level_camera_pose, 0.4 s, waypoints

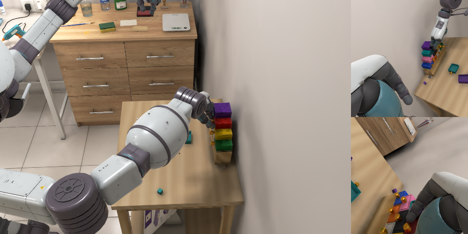R 126 873 901, 48 88 5, 1 -7 100, 13, tips 21 34 153, 23 80 155, 9 55 89. L -119 625 1298, 0 100 0, -84 0 55, 12, tips 21 -36 153, 23 -81 155, 9 -54 93. Base. Camera 1834, 0 69 72, 100 1 0
R532718475548588505501493600013t500500500i500500500m500500500 L470656575500600500416500555012t500500500i500500500m500500500 B500500500

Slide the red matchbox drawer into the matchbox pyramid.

R528718475548588505502493600012t500502501i499502501m500499504 Lm499500499
